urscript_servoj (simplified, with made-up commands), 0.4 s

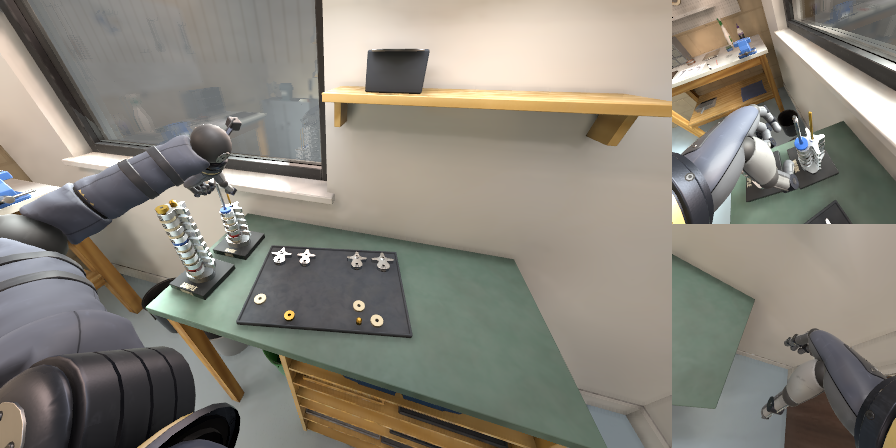R joints -13 121 20 111 99 -52 36, 515 -359 279, 0 0 -100, 100 0 0, 96, tips 15 -12 123, 21 106 124, 4 106 125, -13 107 122, -28 104 102. L joints 123 88 -108 104 -131 104 -63, 449 620 254, 36 14 -92, 26 -96 -4, 31, tips 15 -15 108, 16 -79 108, 6 -43 74, -10 -40 66, -22 -39 60. Torso joints 652. Base. Head 30 36. Camera 125 44 559, 70 41 -59, 51 -86 0
right: servoj([-0.2346, 2.1154, 0.3467, 1.9297, 1.7248, -0.9007, 0.6353])
right: rq_move(0)
right: set_thumb([0.015, -0.012, 0.123])
right: set_index([0.021, 0.106, 0.124])
right: set_middle([0.004, 0.106, 0.125])
right: set_ring([-0.013, 0.107, 0.122])
right: set_little([-0.028, 0.104, 0.102])
left: servoj([2.1477, 1.5349, -1.8820, 1.8142, -2.2938, 1.8156, -1.1033])
left: rq_move(172)
left: set_thumb([0.015, -0.015, 0.108])
left: set_index([0.016, -0.079, 0.108])
left: set_middle([0.006, -0.043, 0.074])
left: set_ring([-0.010, -0.040, 0.066])
left: set_little([-0.022, -0.039, 0.060])
set_torso([0.652])
set_base([0.000, 0.000, 0.0000])
set_head([0.5308, 0.6336])

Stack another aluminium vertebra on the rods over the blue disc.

right: servoj([-0.2331, 2.1154, 0.3474, 1.9284, 1.7271, -0.9024, 0.6332])
left: servoj([2.1250, 1.4374, -2.0961, 1.9632, -2.2473, 1.7867, -0.7322])
left: set_index([0.015, -0.079, 0.108])
left: set_little([-0.021, -0.039, 0.059])
set_torso([0.651])
set_base([0.000, 0.000, -0.0003])
set_head([0.5296, 0.6334])
